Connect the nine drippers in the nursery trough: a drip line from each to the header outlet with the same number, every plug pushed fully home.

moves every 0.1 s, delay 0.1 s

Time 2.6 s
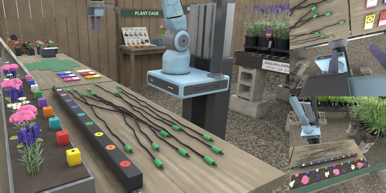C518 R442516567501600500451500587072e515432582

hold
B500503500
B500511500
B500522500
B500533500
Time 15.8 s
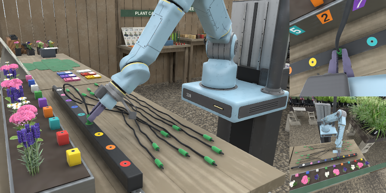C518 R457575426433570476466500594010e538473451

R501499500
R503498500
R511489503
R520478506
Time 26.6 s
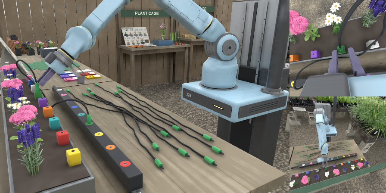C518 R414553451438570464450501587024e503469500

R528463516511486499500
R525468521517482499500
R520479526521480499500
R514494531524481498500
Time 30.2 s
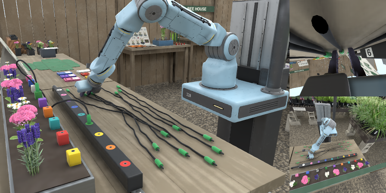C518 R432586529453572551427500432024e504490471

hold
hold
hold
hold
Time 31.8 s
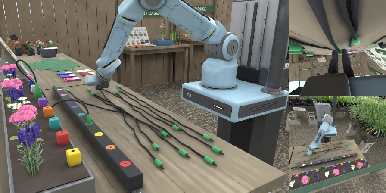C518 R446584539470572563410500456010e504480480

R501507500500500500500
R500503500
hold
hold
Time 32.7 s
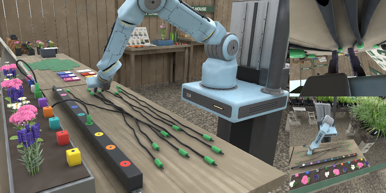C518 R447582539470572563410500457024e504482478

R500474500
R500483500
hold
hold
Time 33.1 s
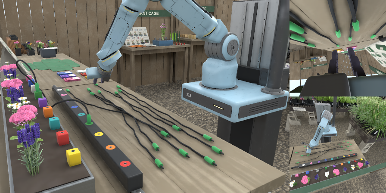C518 R447574539470572563410500457024e507472483

hold
R486492502
R473488503
R474502504499501500500
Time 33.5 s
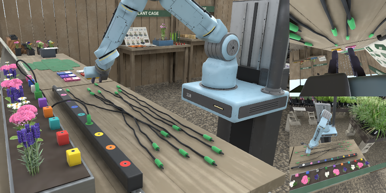C518 R443572539470572563410500457024e507472485

R482520502
R490518501
R497506500
hold
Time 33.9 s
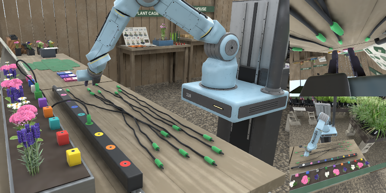C518 R436577540471572563410500457024e501477490

hold
R497505508500498500500
R494510515500497500500
R491516519500497500500
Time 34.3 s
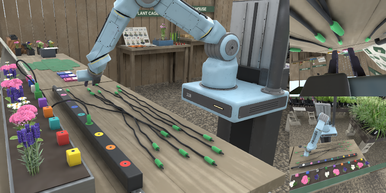C518 R436578543469572562410500456024e501478490

R492519517500496501500
R495517512
R498512504500499500500
R500506501
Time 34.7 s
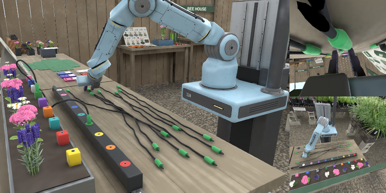C518 R433586549467572561412500452024e496485491

R500502500
hold
R500502500500500500476
hold
hold
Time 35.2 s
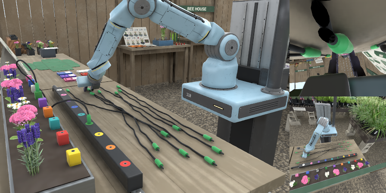C518 R433586549466572561412500452024e495486490

hold
hold
hold
hold
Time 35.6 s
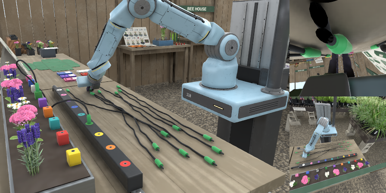C518 R433586549466572561412500452010e495486490

hold
R497495498
R492485495
R480470488498503500500
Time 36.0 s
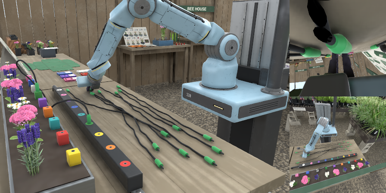C518 R432585548466572561412500452010e496486491

R470462480495507500500
R470462478488513500500
R479468479482518500500
R486468481478520502500
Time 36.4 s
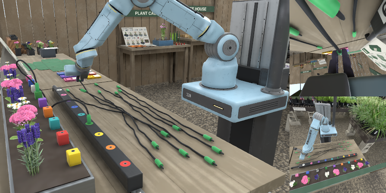C518 R422571541473577558408496462010e497477503

R494470482477520503500
R499470481476520504500
R504474480475519505500
R507480475474518506500
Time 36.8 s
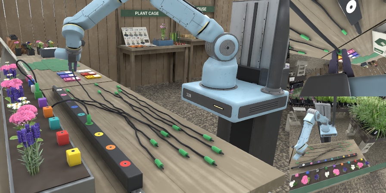C518 R418558532484592535401485495010e499471516

R508485470474518507500
R508490467474518507500
R509494466474517507500
R509496466474518508500
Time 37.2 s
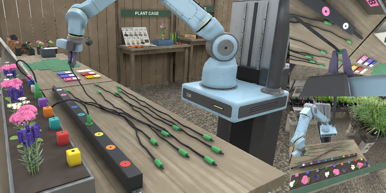C518 R421551520480598502406480529010e505463524

R508497466475518508500
R508499465476518508500
R508501464477519509500
R507504464479520509500
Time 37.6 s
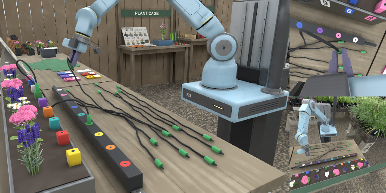C518 R425549504465590474421486559010e510457531

R506509464481520509500
R502520465484518509500
R499530467488516508500
R496533476493510505500
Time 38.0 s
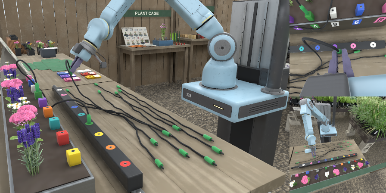C518 R427554489444574464443497582010e509460537

R495528487
R496517495
R498506499
R500501500
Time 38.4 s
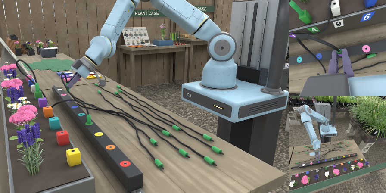C518 R426565482438570464451500587010e500470537

hold
hold
hold
R500506500497500498500
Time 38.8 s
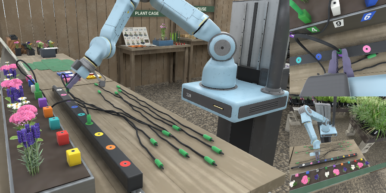C518 R426566482438570465450500587010e500470537

R501512500495500496500
R500513501
R501510500
R500509500499500500500
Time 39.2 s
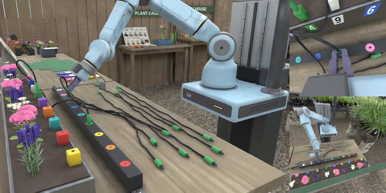C518 R426570482440570461451506587009e498474540

R500509500
R500507500
R500506500
hold
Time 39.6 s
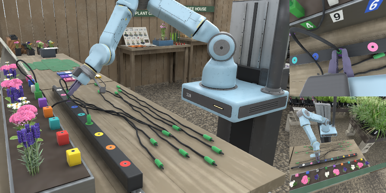C518 R426573482440570461451506587009e496477542

hold
hold
R501509500501500498500
R501514500
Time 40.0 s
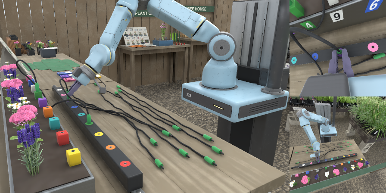C518 R426573482440569461450506587010e496478542

R501516500501500497500
R502517501501500496500
R502519501502500495500
R502520501
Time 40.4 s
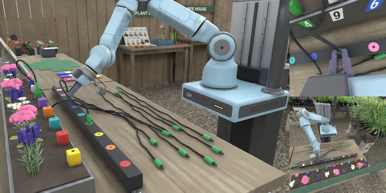C518 R426574482439569461450505586010e495479542

hold
hold
R501511501500500496500
R501507501500501497500
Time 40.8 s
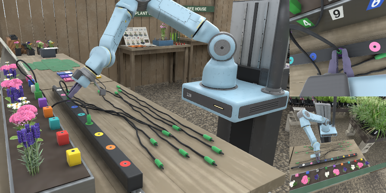C518 R426575482440570461450505586010e495479542

R501503501500501498500
R500499501499501499500
hold
hold
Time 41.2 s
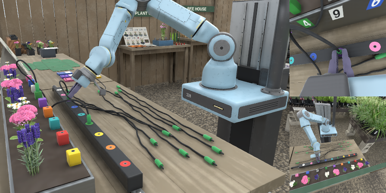C518 R426575482440570461450506587010e495479542

R500499500500500500514
hold
R501499500
R503498500e501499503
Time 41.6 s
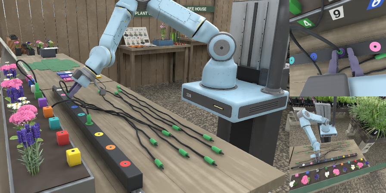C518 R426575481440570461450506586024e495479542

R510489505e508489508
R518477511500501499500e518476510
R525463516498506495500
R528454515495511491500
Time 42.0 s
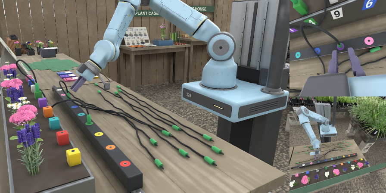C518 R432568485440571462452507588024e499473545

R531454505493516486500
R531462493492518482500
R529476479491516481500
R527488474491514482500
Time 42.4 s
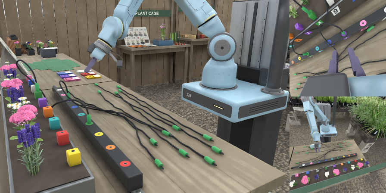C518 R444550485448579467477524594024e517451534

R527496470491513481500e518488455
R529500465490513478500e513494463
R531503464490513475500
R532505462490512473500
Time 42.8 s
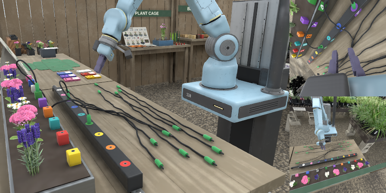C518 R457548472467587464506540591024e526445514

R532504463491512472500
R532504464492512472500
R531503463493512473500
R531503463493512473500
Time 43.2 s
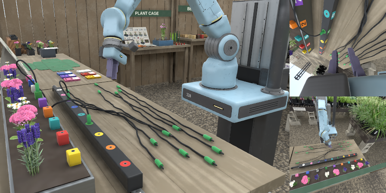C518 R471550456496590456541541582024e527446503

R532505462494513472500
R531509462496514474500
R530515461496515475500
R530523462496517477500
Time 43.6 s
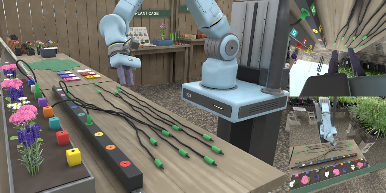C518 R485553439521583448570524567024e524450495

R527531465497518479500
R524541467498518483500
R520545472499515488500
R514538482499508494500
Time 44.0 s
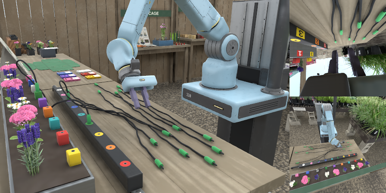C518 R497568424529573438590502545024e517460486

R508526490
R503513496
hold
hold
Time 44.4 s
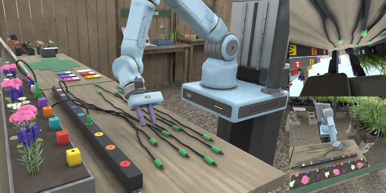C518 R500577420528572436591500541024e512468481

hold
R503505493
R506511486
R508517483
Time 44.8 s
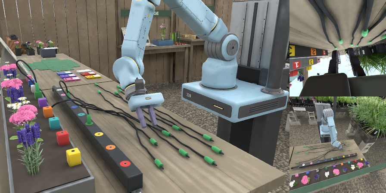C518 R501578418528572436591500541024e512469481

R508520484
R505518489
R502512495
R500505499
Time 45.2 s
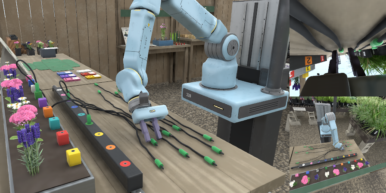C518 R503586412528572436591500541024e510475475

R500502500
hold
R500502500500500500476
hold
hold
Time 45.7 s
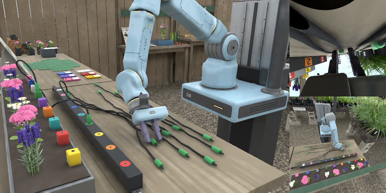C518 R503586412529572436591500541024e510476475

hold
hold
hold
hold
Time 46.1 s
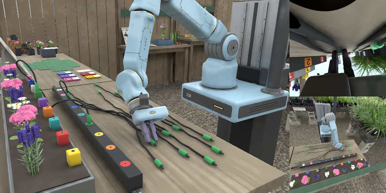C518 R504586412529572436591500541010e510476475

hold
R499493500
R498482500501499502500
R495462502501493506500
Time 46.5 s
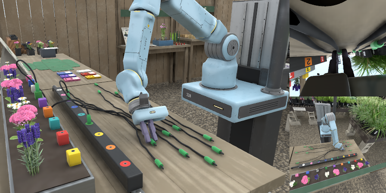C518 R503585412528572436591500541010e510475475

R491447504501486511500
R489443506502482516500
R489447505503481519500
R487452504504482522500
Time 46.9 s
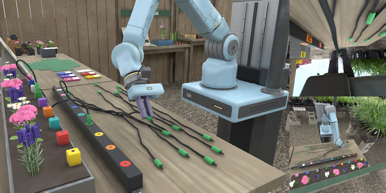C518 R500565414528577443581513557010e521461479

R485455505504483524500
R480459507505484526500
R474464508506486527500
R468470510507487527500
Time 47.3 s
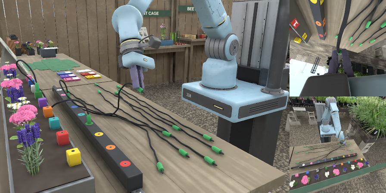C518 R493545416512588453555533576010e535449482

R463476512508487528500
R458484513509488528500
R455489513509488528500
R453495514510487527500
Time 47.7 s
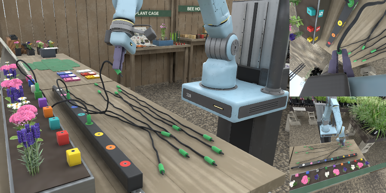C518 R477534421483591463523540589010e542445483

R453498515511486526500
R452500515512485526500
R450501515512484525500
R447504514511482523500
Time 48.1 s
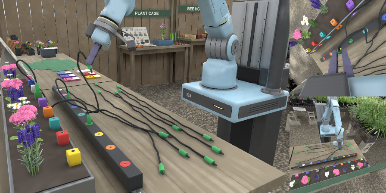C518 R457532427455584470488527595010e539448480

R446509512510482520500
R446520507508483516500
R449530502506485512500
R462532499503492507500
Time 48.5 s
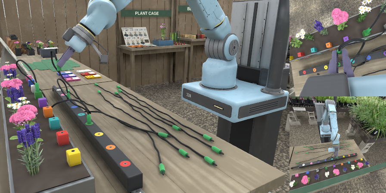C518 R434536431440573467457505590010e525456483

R478527497
R491516496500500500500
hold
hold
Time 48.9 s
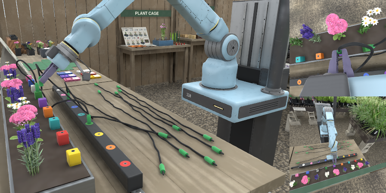C518 R422547430438570465451500587010e514466482

hold
hold
hold
hold
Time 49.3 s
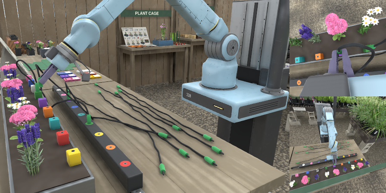C518 R422547430438570465451500587010e513466482

R500501500
hold
hold
hold
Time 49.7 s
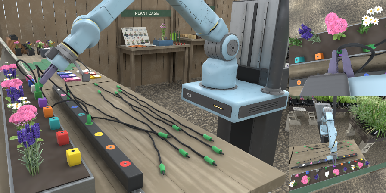C518 R422547430438570465451500587010e513466482

hold
hold
R499506500499500499500
R499512500498500498500
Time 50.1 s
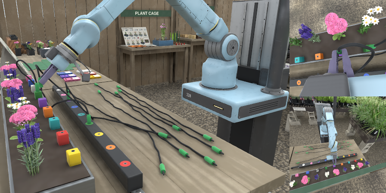C518 R422547430438570465451500587010e513466482

R498513500
R499510500
R500510500
R500511501
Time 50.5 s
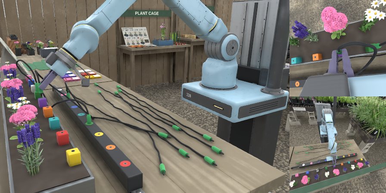C518 R422552430439571464451502587010e511469483

R500512500500500499500
R501514500
R501517500501500497500
R501521501502500496500
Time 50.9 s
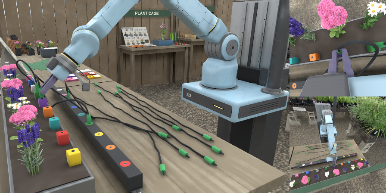C518 R422555430439570463451503587010e509470483

R501522501503500495500
R501521501
R501521501502500495500
hold
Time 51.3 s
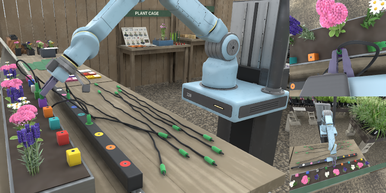C518 R422557430439571464450502587010e509471482

R501515501501500496500
R500509500500500498500
R500504500
R500499500500501499500
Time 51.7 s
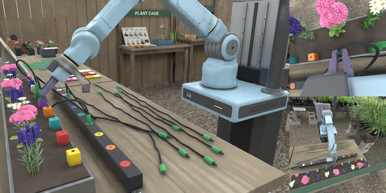C518 R422557430439571463450502586010e509471483

R500498500
R500498500499500500500
hold
hold
